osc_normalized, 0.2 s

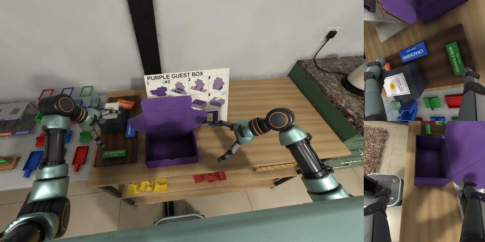R 406 -185 981, 15 67 -73, 98 0 21, 126, tips 0 -74 145, 12 73 147, -12 73 147. L 543 266 951, 22 -30 -93, -87 37 -33, 126, tips 0 82 142, 12 -80 143, -12 -80 143. Base. Head -7 54. Camera 125 -8 1532, 58 -7 -81, -12 -99 0

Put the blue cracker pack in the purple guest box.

[0.002, -0.002, -0.001, 0.000, 0.000, 0.000, -1.00, 0.000, 0.000, 0.000, 0.000, 0.000, 0.000, 0.000, 0.000, 0.000, 0.211, -0.087, -0.031, 0.091, 0.180, 0.276, -1.00, 0.000, 0.000, 0.000, 0.000, 0.000, 0.000, 0.000, 0.000, 0.000, 0.000, 0.000, 0.000, 0.000, 0.000]
